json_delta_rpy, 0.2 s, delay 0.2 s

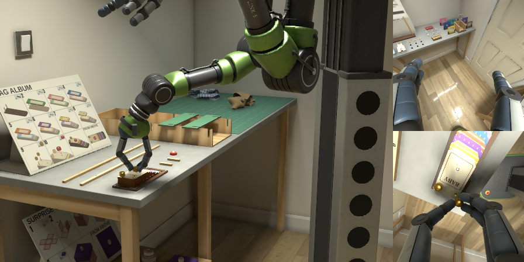R 479 -96 71, 0 -1 -100, -100 -4 0, 8, tips 0 -14 145, 12 10 146, -12 11 147. L 490 419 523, 76 31 -57, 38 -92 1, 126, tips 0 75 145, 12 -74 147, -12 -74 147. Base. Camera 447 1435 547, -9 -97 -24, -100 10 0

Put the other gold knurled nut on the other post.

{"right": {"grip": 0.00}}
